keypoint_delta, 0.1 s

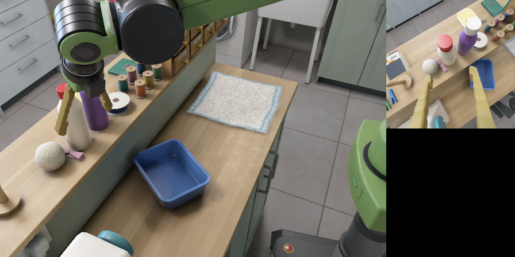R -228 483 580, -24 92 31, 73 -5 69, 96. Camera 837, 0 67 75, 100 -1 0

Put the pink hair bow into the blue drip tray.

R468504497500500522539512468
